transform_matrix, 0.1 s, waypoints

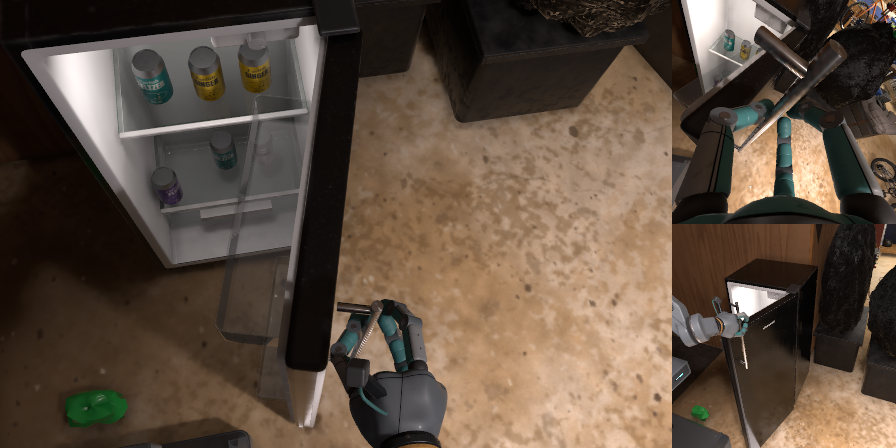R 493 254 1163, 7 90 -43, 100 -8 0, 14, tips 0 -22 147, 10 6 147, -10 6 147. Camera 385 116 1837, 11 35 -93, 98 -18 5
matrix: 0.036 0.997 0.068 0.493 0.425 -0.077 0.902 0.254 0.905 -0.004 -0.426 1.163; gripper: 0.014; thumb: 0.000 -0.022 0.147; index: 0.010 0.006 0.147; middle: -0.010 0.006 0.147

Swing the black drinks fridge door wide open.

matrix: 0.045 0.994 0.104 0.582 0.416 -0.114 0.902 0.250 0.908 0.002 -0.419 1.163; gripper: 0.005; thumb: 0.000 -0.020 0.146; index: 0.005 0.002 0.147; middle: -0.005 0.002 0.147
